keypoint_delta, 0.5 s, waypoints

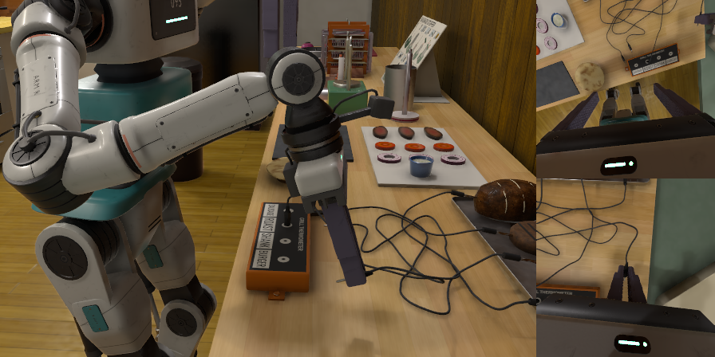R 109 356 586, 31 95 -5, -14 -1 -99, 10. L 23 120 939, 0 100 0, -25 0 -97, 128. Base. Camera 438, 0 36 93, 100 0 0

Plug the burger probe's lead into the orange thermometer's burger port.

R384511568599430519611430538 L500500500500500500500500500
